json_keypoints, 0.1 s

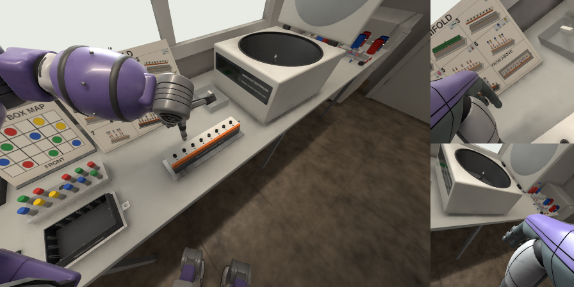R 358 -352 1114, 0 0 -100, 100 0 0, 96, tips 15 -12 123, 21 106 124, 4 106 125, -13 107 122. L 461 202 883, 0 0 -100, -69 -72 0, 43, tips 15 -8 124, 15 -89 125, 6 -43 74, -10 -40 66. Base. Head 12 54. Camera 173 15 1248, 57 12 -81, 21 -98 0
{"right": {"points": [358.1, -351.8, 1233.7, 300.1, -351.6, 1113.7, 416.1, -351.6, 1113.7], "thumb": [14.9, -12.1, 123.1], "index": [21.1, 105.7, 124.2], "middle": [4.0, 106.3, 125.3], "ring": [-12.5, 106.7, 121.6]}, "left": {"points": [460.3, 201.9, 1003.1, 439.1, 179.2, 883.0, 482.5, 224.7, 883.2], "thumb": [15.3, -8.1, 124.5], "index": [15.2, -88.7, 125.3], "middle": [6.4, -43.3, 74.4], "ring": [-9.7, -40.3, 65.8]}, "base": [0.0, 0.0, 0.000], "head": [0.208, 0.948]}

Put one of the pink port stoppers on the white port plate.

{"right": {"points": [358.0, -351.8, 1234.1, 300.0, -351.8, 1114.1, 416.0, -351.9, 1114.1], "thumb": [14.9, -12.0, 123.1], "index": [21.1, 105.6, 124.3], "ring": [-12.6, 106.7, 121.6]}, "left": {"points": [440.3, 263.0, 1015.1, 424.4, 247.6, 895.0, 457.2, 278.5, 895.1], "thumb": [15.4, -23.1, 124.5], "index": [15.2, -76.7, 125.3], "middle": [6.4, -43.2, 75.1], "ring": [-9.7, -40.5, 65.1]}, "base": [0.1, -0.2, 0.000], "head": [0.211, 0.947]}
